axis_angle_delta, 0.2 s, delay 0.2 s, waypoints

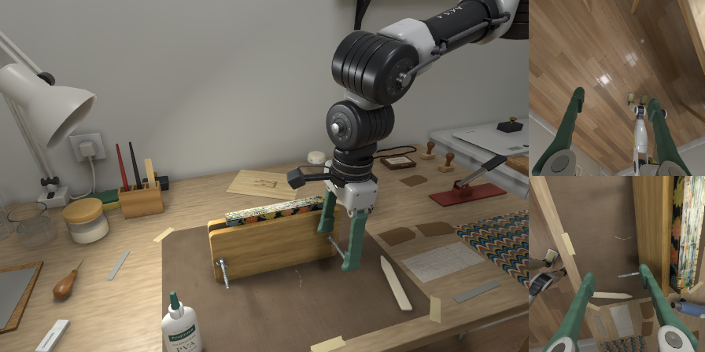R 575 -348 113, 4 -5 -100, 71 -71 6, 87. L 521 401 331, 0 0 -100, 0 -100 0, 124. Camera 475 117 517, 43 -76 -49, -88 -48 -2

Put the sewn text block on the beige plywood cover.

right position: 2.0 0.0 4.2; rotation: -0.53 -0.60 -0.60 0.5; gripper: 7.5
left position: 0.0 0.0 0.0
